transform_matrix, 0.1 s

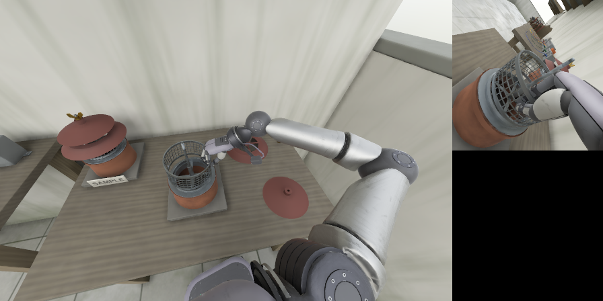R 415 -106 182, 8 25 -97, 30 92 26, 0, tips 12 34 104, 16 44 106, 4 43 104, -10 44 102. Base. Camera 123 -34 584, 61 -26 -75, -40 -92 0
matrix: -0.951 0.297 0.083 0.415 0.308 0.919 0.246 -0.106 -0.003 0.260 -0.966 0.182; gripper: 0.000; thumb: 0.012 0.034 0.104; index: 0.016 0.044 0.106; middle: 0.004 0.043 0.104; ring: -0.010 0.044 0.102
base: 0.000 0.000 0.000

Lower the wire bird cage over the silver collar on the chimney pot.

matrix: -0.951 0.298 0.078 0.414 0.308 0.921 0.239 -0.105 -0.001 0.251 -0.968 0.189; thumb: 0.014 0.052 0.097; index: 0.016 0.029 0.099; middle: 0.004 0.039 0.102; ring: -0.010 0.040 0.100
